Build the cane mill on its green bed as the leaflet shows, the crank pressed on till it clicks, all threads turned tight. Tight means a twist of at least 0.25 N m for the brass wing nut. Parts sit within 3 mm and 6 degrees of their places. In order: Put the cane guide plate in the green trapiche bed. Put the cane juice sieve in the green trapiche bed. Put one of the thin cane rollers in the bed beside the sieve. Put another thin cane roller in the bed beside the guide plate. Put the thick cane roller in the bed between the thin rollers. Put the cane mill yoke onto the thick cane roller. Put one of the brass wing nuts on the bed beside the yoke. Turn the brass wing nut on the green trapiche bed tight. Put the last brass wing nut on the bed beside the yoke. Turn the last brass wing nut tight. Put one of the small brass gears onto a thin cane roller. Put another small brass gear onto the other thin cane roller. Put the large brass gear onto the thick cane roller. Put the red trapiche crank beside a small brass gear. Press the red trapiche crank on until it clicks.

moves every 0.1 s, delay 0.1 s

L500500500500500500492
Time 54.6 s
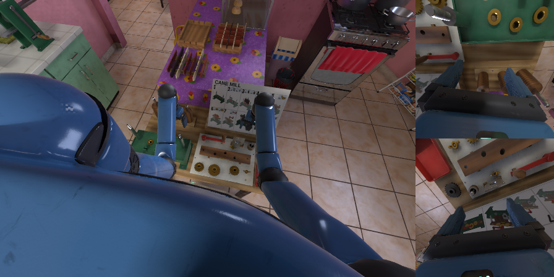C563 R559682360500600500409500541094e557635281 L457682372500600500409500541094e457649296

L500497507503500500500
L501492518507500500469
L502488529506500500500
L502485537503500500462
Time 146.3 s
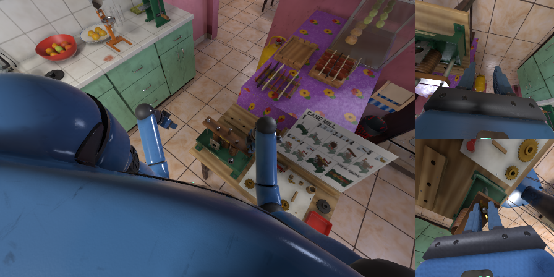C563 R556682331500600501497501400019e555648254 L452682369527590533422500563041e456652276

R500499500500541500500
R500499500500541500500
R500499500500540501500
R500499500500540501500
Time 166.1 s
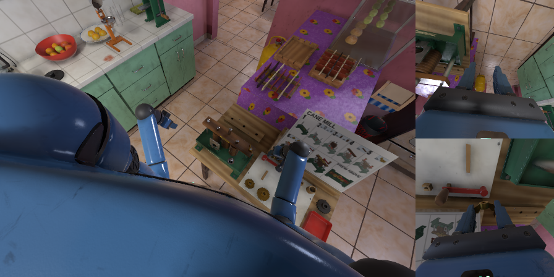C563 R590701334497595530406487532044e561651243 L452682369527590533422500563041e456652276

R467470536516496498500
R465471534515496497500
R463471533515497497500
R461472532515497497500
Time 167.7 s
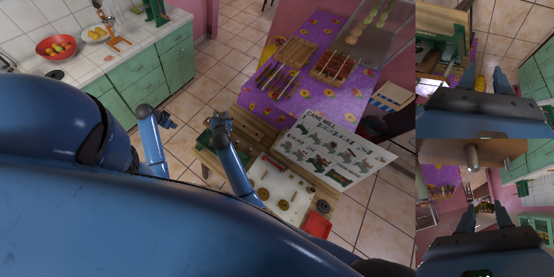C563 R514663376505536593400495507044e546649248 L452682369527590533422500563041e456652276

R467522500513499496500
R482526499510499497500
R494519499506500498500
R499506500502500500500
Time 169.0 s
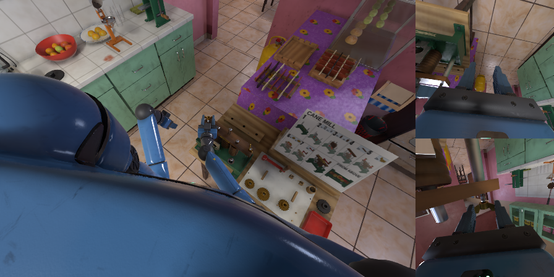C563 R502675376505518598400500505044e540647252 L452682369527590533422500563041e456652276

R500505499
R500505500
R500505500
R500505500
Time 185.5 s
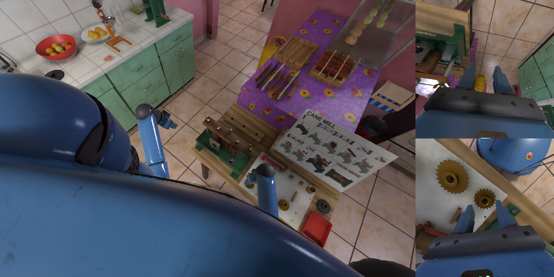C563 R565728298500600500401500489049e554652221 L452682369527590533422500563041e456652276

R500518500
R500515500
R500510500500500500469
R500506500
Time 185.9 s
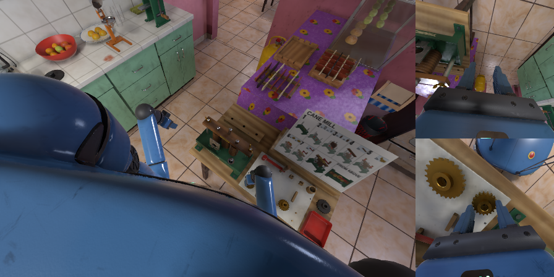C563 R565736298500600500401500490049e555652224 L452682369527590533422500563041e456652276

hold
hold
hold
R500500499
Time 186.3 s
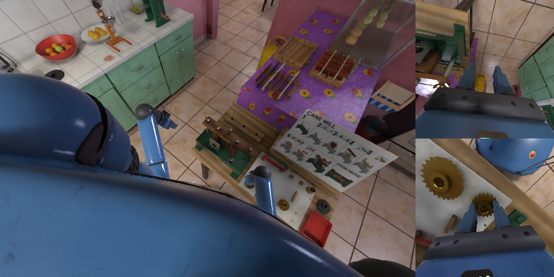C563 R565737298500600500401500490031e555652224 L452682369527590533422500563041e456652276

hold
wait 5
R499500499
hold
hold
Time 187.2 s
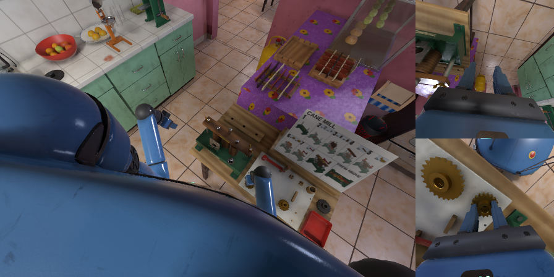C563 R565737298500600500401500490031e555652224 L452682369527590533422500563041e456652276

hold
R500492500
R500483500
R498470501
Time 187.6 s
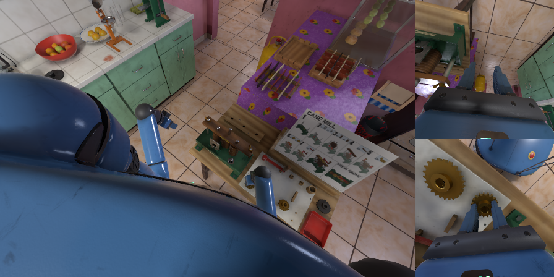C563 R565735298500600500401500490031e554652223 L452682369527590533422500563041e456652276

R494460502
R488454504
R482453507
R478454510
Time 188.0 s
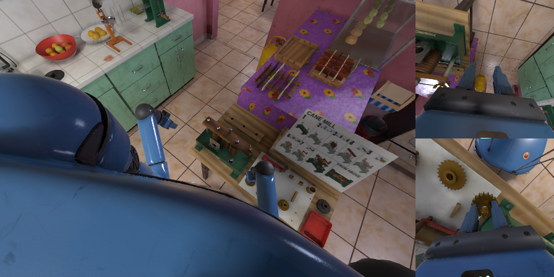C563 R561717299500600500401500490031e554652220 L452682369527590533422500563041e456652276

R474456514
R471458517
R470460520501500501500
R469462523503500501500
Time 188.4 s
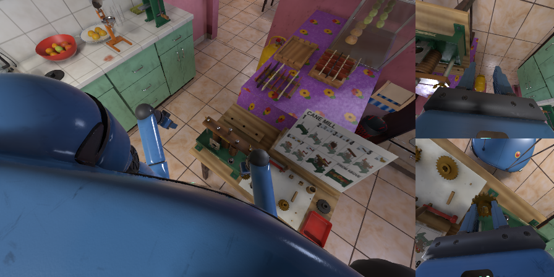C563 R549699305500600500401500490031e555652225 L452682369527590533422500563041e456652276

R469463526505500501500
R469465529507500502500
R469467532508500503500
R471469534507500503500
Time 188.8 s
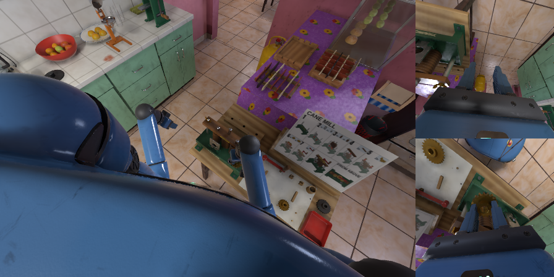C563 R534681319498599510401499490031e552651240 L452682369527590533422500563041e456652276

R473471536506500502500
R474472539505500502500
R476474540
R478478542
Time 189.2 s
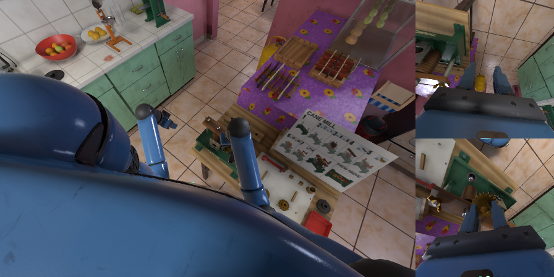C563 R523669336495599516401497490031e546646258 L452682369527590533422500563041e456652276

R481482544
R485489545497500499500
R489498543493500498500
R494510531490500497500
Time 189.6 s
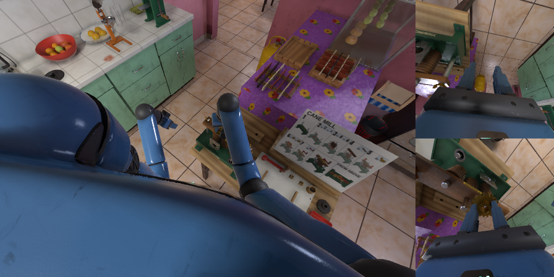C563 R516665353497599512401498490031e541639273 L452682369527590533422500563041e456652276

R498518517489500497500
R500513506493500498500
R501503500
hold
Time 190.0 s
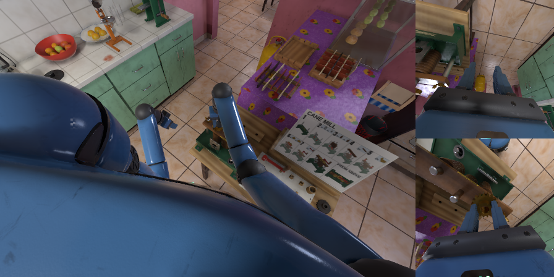C563 R515671360500600499401500490031e537629285 L452683369527590533422500563041e456652275

hold
hold
R500500500
R500500501
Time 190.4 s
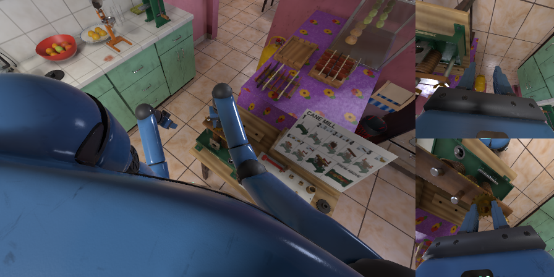C563 R515671360500600500401500490031e537629286 L452682369527590533422500563041e456652276

R500500501
hold
hold
hold
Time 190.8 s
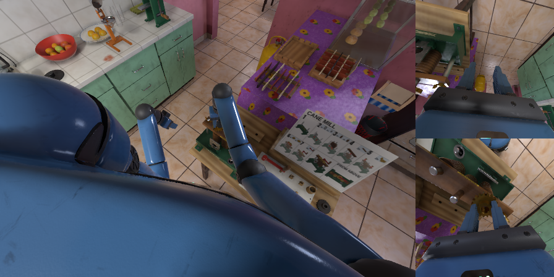C563 R515671361500600499401500490031e537629286 L452682369527590533422500563041e456652276

R500499499
R500500499501499500500
R500502499
R500503499500500500500
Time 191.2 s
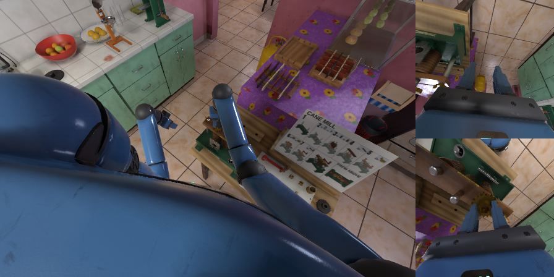C563 R515672360500600500401500489031e538629285 L452682369527590533422500563041e456652276

R500503499
R500503500
R500504500
R500504499
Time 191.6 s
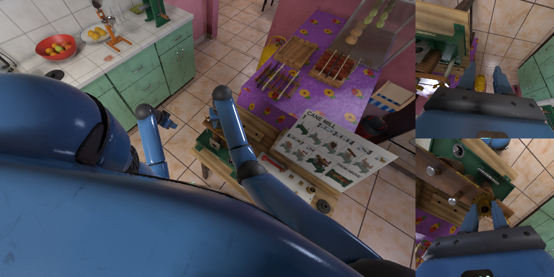C563 R515674360500600500401500489031e538629285 L452682369527590533422500563041e456652276

R500504499
R500504499
R500503499
R500503499
